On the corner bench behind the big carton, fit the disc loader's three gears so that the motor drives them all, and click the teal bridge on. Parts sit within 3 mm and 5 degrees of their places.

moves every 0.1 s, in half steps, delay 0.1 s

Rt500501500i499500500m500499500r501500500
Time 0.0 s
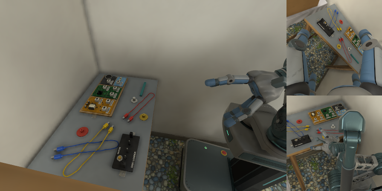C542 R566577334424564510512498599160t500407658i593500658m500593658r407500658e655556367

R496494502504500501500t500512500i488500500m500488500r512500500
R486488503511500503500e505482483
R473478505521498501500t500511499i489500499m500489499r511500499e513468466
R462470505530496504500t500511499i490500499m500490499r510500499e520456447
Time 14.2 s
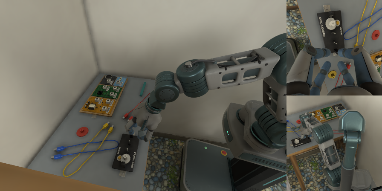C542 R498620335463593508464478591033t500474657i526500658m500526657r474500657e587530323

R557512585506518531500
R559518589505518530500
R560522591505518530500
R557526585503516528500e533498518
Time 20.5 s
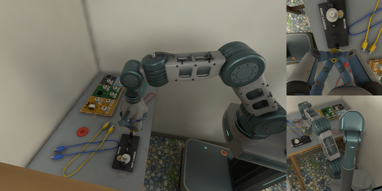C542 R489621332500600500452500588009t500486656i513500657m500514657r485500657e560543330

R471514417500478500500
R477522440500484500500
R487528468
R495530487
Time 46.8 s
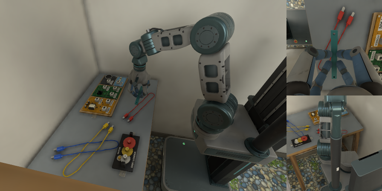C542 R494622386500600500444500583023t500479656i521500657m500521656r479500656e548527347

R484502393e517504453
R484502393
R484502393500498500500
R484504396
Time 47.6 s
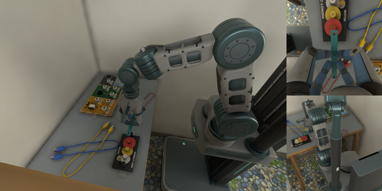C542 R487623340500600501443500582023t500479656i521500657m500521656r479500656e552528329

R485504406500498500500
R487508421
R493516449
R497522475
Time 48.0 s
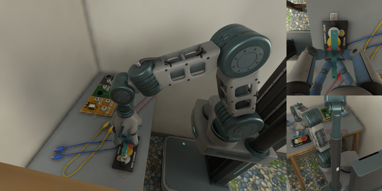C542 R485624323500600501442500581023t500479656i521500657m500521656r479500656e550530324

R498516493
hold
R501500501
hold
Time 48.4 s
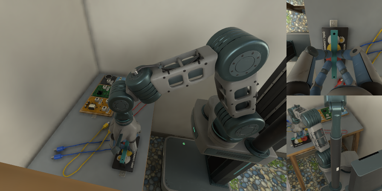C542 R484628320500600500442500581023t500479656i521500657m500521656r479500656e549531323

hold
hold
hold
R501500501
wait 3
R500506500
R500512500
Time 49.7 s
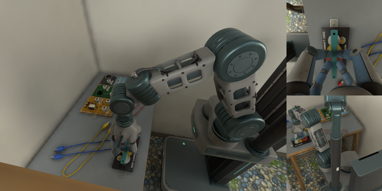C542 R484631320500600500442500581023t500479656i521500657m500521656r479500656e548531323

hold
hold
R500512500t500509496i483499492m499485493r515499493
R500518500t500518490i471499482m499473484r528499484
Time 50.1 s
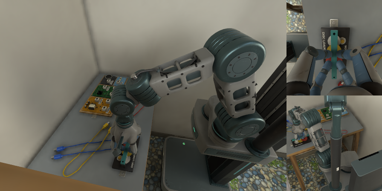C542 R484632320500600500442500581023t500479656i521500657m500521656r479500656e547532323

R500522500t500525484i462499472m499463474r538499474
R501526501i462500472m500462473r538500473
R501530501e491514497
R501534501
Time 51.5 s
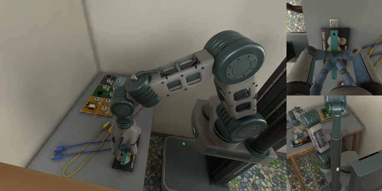C542 R484632320500600500442500581020t500480655i519500656m500519655r480500656e548532323

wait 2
R500496503
Rt500518490i471500481m500471481r530500481
Rt500506497i489500495m500489495r511500495
Rt500499500i501500500m500501500r499500500
Rt500497500i503500500m500503500r497500500
Rt500496500i504500500m500504500r496500500
R500500500t500492501i509500500m500509500r492500500
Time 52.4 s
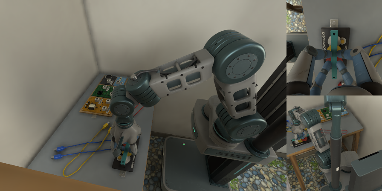C542 R484632320500600500442500581026t500477655i523500657m500522656r477500656e548532323

R500502500500498500500t500490502i509500501m500510501r490500501
Rt500494502i506500501m500507501r493500501
R501496499m500503501r497500501
R501480499
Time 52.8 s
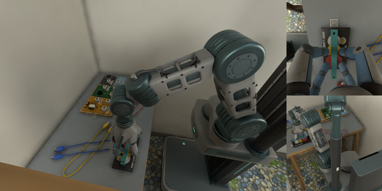C542 R484632320500600500441500581044t500468657i531500657m500531657r468500657e548532323

R500466500
R500474500
Re496486510
Re489482517
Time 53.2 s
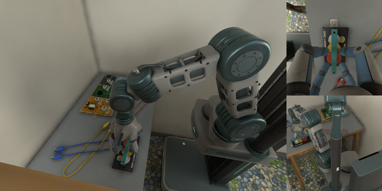C542 R485627320500600500441500581045t500468657i531500657m500532657r468500658e550531323

R499500504e488482521
Re491486521
R500500500e489488523
Re491490524
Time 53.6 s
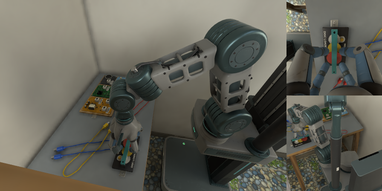C542 R485627320500600501441499581045t500468657i531500657m500532657r468500658e547527328

Re491492527
Re491494527
Re491494530
Re489494531
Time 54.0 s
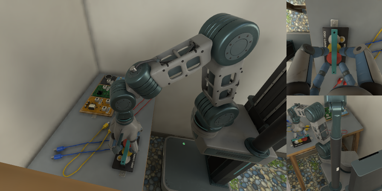C542 R484627320500600501441499581045t500468657i531500657m500532657r468500658e545525334

Re488496533
Re488498533
Re488498533
Re488500533
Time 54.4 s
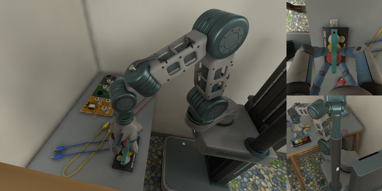C542 R484627320500600501441499581045t500468657i531500657m500532657r468500658e543524340

Re488500533
Re487502534
Re487502534
Re487502531
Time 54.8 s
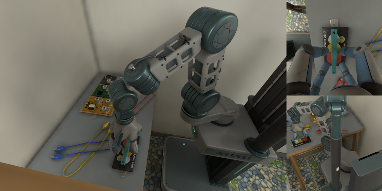C542 R484627320500600501441499581045t500468657i531500657m500532657r468500658e540525347

Re488504530
Re488504530
Re489506529
Re489508526
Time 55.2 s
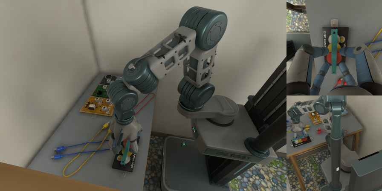C542 R484627320500600501441499581045t500468657i531500657m500532657r468500658e537526353

Re489510526
Re491510524
Re492512523
R506482503499500504500t500493500i508500500m500507500r493500500
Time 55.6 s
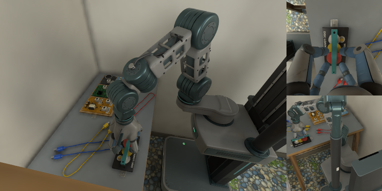C542 R484627320500600501441500581045t500468657i531500657m500532657r468500658e535528358

R516450504497500511500
R530438506495500520500
R543454510495500528500
R548472513495502534500
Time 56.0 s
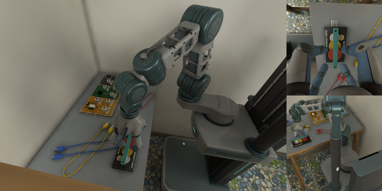C542 R487619320492600498441496581057t500462657i538500657m500538657r462500658e544525364

R551480510494500536500
R550480512494500536500
R551480513495500537500
R551480513495500537500e514504566
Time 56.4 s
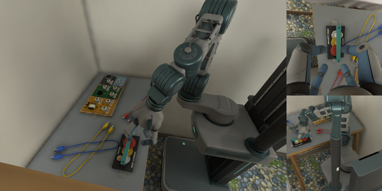C542 R497613323466594494444485582058t500461657i539500657m500539657r461500658e559522378

R550482512495500534500e497502552
R548482513495500534500e488500530
R547482509495500534500e486500512
R538484506496500527500e493498496
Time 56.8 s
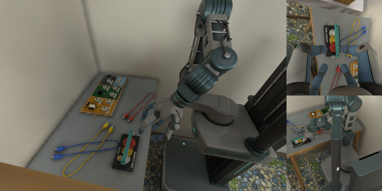C542 R508608326440579490451473583059t500461657i539500657m500539657r461500658e559523390

R528490505498500520500e501496487
R517496502499500513500e504496487
R508498500
hold
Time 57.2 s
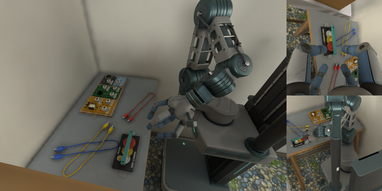C542 R513606327430570488454469583059t500461657i539500657m500539657r461500658e559522388

hold
hold
hold
hold
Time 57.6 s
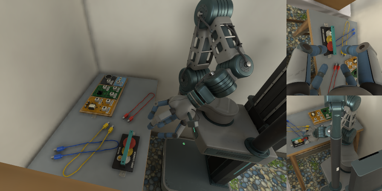C542 R513606327430570488455469583059t500461657i539500657m500539657r461500658e559522388

hold
hold
hold
hold
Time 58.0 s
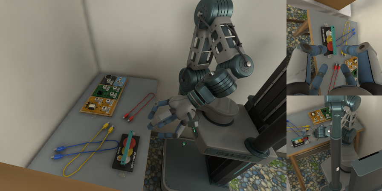C542 R513606327430571488455469583059t500461657i539500657m500539657r461500658e559522388

done
